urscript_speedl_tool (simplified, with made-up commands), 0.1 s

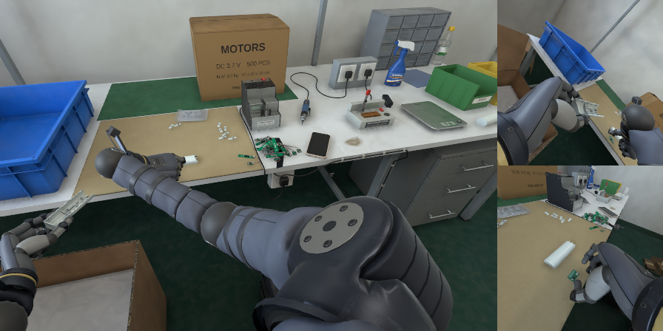R -253 545 612, -10 89 44, 90 -11 43, 23, tips 16 20 107, 17 74 108, 6 44 75, -10 40 66, -21 39 60. L -409 447 351, 30 19 94, 95 0 -30, 17, tips 15 -24 124, 15 -68 125, 6 -45 63, -10 -43 56, -22 -42 51. Camera 578, 0 65 76, 100 0 0

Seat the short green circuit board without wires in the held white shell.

right: speedl(in_tool([-0.006, 0.001, 0.005, -0.04, -0.03, 0.64]), a=5)
right: rq_move(194)
right: set_thumb([0.000, 0.000, 0.000])
right: set_index([0.000, 0.000, 0.000])
right: set_middle([0.000, 0.000, 0.000])
right: set_ring([0.000, 0.000, 0.000])
right: set_little([0.000, 0.000, 0.000])
left: speedl(in_tool([0.000, 0.000, 0.000, 0.00, 0.00, 0.00]), a=5)
left: rq_move(248)
left: set_thumb([0.000, 0.000, 0.000])
left: set_index([0.000, 0.000, 0.000])
left: set_middle([0.000, 0.000, 0.000])
left: set_ring([0.000, 0.000, 0.000])
left: set_little([0.000, 0.000, 0.000])
